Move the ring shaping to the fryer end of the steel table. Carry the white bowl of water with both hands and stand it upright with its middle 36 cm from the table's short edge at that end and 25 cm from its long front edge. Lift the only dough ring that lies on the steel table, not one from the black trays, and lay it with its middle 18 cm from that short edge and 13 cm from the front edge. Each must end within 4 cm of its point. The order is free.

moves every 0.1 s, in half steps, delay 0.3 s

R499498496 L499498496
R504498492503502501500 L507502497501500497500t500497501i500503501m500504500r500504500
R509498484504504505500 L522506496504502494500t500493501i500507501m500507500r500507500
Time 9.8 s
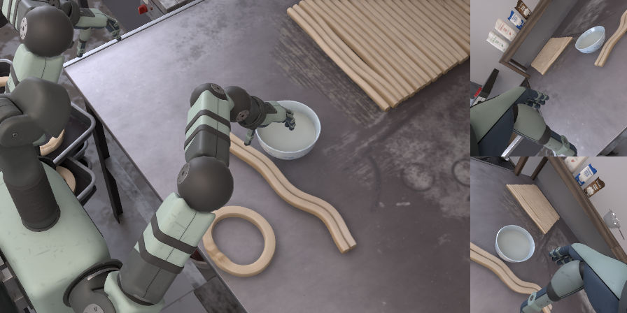C556 R514825491500600500582500557081t513490603i518589604m503590605r489590602e483756412 L418821549499600499418499443080t513510603i518411604m503411605r489410602e412742484

R522498466509506512500 L547514495508504488500t500490501i500510501m500510500r500510500
R534498449513508518500 L573522496514504480500t500489500i500510500m500511500r500510500
R546498434515510522500 L592530495516506475500t500490500i500510500m500511500r500511500
R552498427515512524500 L599532495517506472500t500498500i500499500m500501500r500506500
R555496424516514526500 L598534493517506472500t500486500i500507500m500504500r500506500
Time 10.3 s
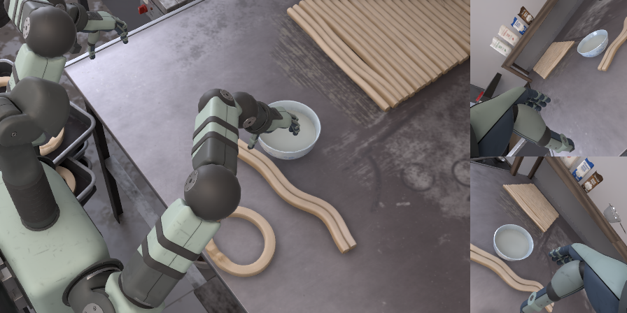C556 R517825487495600505584502554081t513490603i518589604m503590605r489590602e486756407 L426823549506600503417507445069t513502605i518420606m503419605r490419602e413743484

R554496422515512524500 L596534489517506472500t500498500i500501500m500502500r500501500e543536522
R552496421515512524500 L597534479518506470500t500497500i500503500m500505500r500503500e546540521
R554498422515514524500 L594534467518506470500t500499500i500501500m500501500e543542518
R554498422515512524500 L589530454515506477500t501481497i500510499m500505499e547538495
R552498423517512523500 L583528443507508489500t500500499i500500499m500502500e543522467
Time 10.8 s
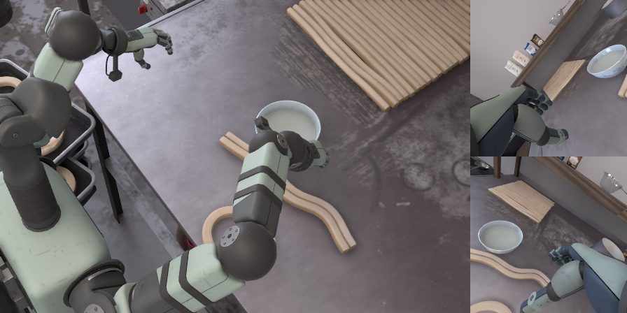C556 R531824467474594521588514545081t513490603i518589604m503590605r489590602e499759383 L454833547532593517419536453050t513490605i518428606m503427605r490428602e422749489

R552498423517512523500 L577524431501508497500t500503500i500501500m500501500e525504452
R550498423515512524500 L569522423500506500500t499510501i500497500e509490450
R550496423515512524500 L560520416500506500500e500484455
R551496425515514524500 L553520408500508500500e499486458
R548498429515514524500 L541520404500508500500t500501500e497488463
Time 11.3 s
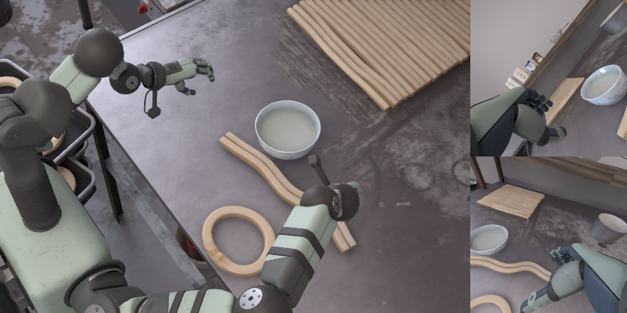C556 R544824448458582538588527539081t513490603i518589604m503590605r489590602e505769361 L476841534545587522422550462042t513486604i518431605m503431605r490430602e432756484

R544500434515512522500 L529522401500506500500e496490472
R535498446515512522500 L519522397497508510500e489486476
R523498464515512524500 L506520395492508524500e480480482
R511500479515512524500 L489520397489506532500e475478490
R504500492515512524500 L477520398489506532500e477482500
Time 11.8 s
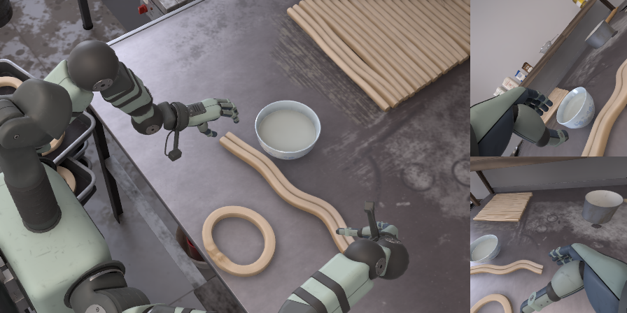C556 R559823427446562557584543533081t513490603i518589604m503590605r489590602e506777350 L490848505545587518419549468047t512491605i518430605m503431605r490430602e431752473

R497500499515514524500 L467520401489508532500e484490508
R497502499515514524500 L463520403489508532500e491496516
R496502500517512522500 L466522408490506531500e505506524
R497502499517512522500 L475526417490506531500e515516522
R497502499515512524500 L490538427491506522500e535526497
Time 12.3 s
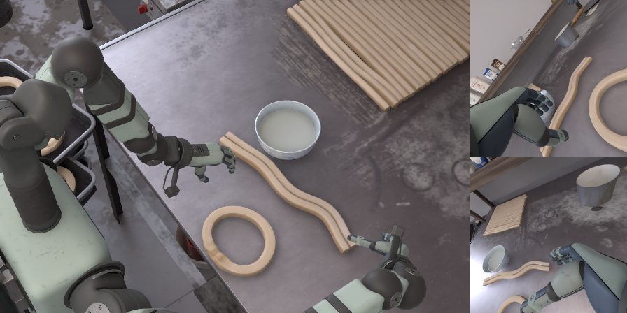C556 R562823423442539571576557531081t513490603i518589604m503590605r489590602e507784347 L485854477519598507407520470047t512491605i518430605m503431605r490430602e425747471

R496502500515512522500 L501554429495504510500e560548484
R496500500513510517500 L508554441e565560491
R497500499507506512500 L508540465e549552505
R496498501503504507500 L505522485e529534508
Le512516504
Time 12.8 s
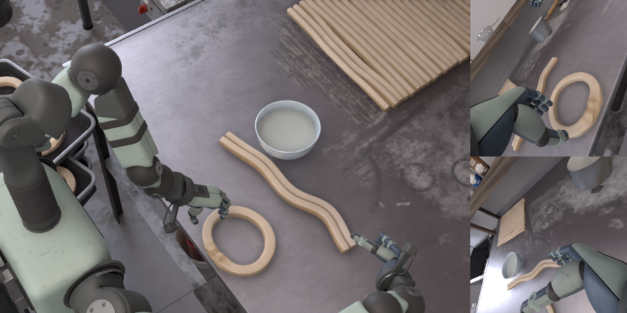C556 R562823423445516582566568532081t513490603i518589604m503590605r489590602e507792342 L481865455499600500404499474047t512491605i518430605m503431605r490430602e433753472

hold
L497498499
hold
hold
R496498501
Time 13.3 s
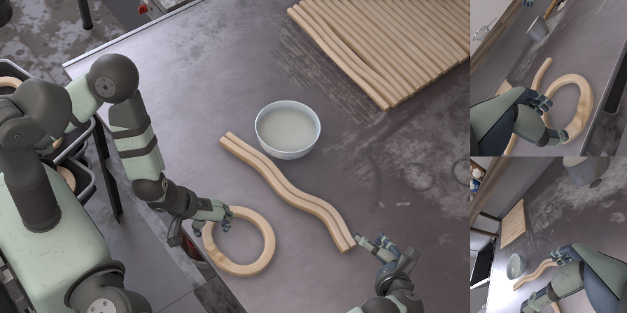C556 R562823423446511583564570532081t513490603i518589604m503590605r489590602e507794341 L482869452500600500404500474047t512491605i518430605m503431605r490430602e439760473

R493496503 L494498502
hold
hold
hold
L498500501
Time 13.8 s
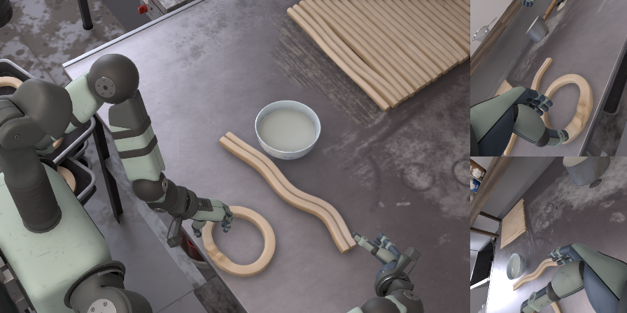C556 R562823423446511583564570532081t513490603i518589604m503590605r489590602e507794341 L482869452500600500404500474047t512491605i518430605m503431605r490430602e439760473

L496512500t500497500i500502500m500501500r500502500e512520510
L491528499t501486499i500508500m500504500e525538521
L490548502t500498500i500501500m500501500e536560527
L490562502t500502500i500499500m500501500e542578527
L492554501e533574526
L494538500e521560522
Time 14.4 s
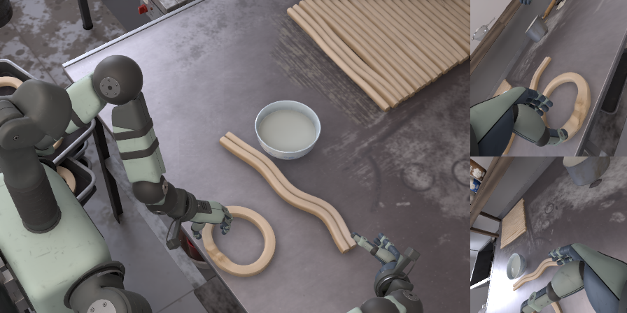C556 R562823423446511583564570532081t513490603i518589604m503590605r489590602e507794341 L481872451500600500404500474041t513486605i518433605m503432605r490432602e442764475

L496526500e513544518
L496516500e509530512
L498508501500498500500e505518507
Le501508504
L498500501500500500500
